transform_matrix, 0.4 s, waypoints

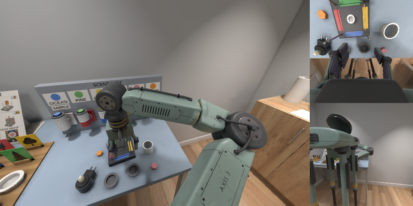R 539 2 121, 4 -1 -100, -2 -100 1, 72. Base. Camera 242 -28 500, 82 -27 -51, -31 -95 0
matrix: 0.999 -0.015 0.037 0.539 -0.015 -1.000 -0.009 0.002 0.037 0.009 -0.999 0.121; gripper: 0.072
base: 0.000 0.000 0.000

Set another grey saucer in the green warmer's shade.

matrix: 1.000 -0.010 0.000 0.492 -0.010 -1.000 0.001 0.081 0.000 -0.001 -1.000 0.052
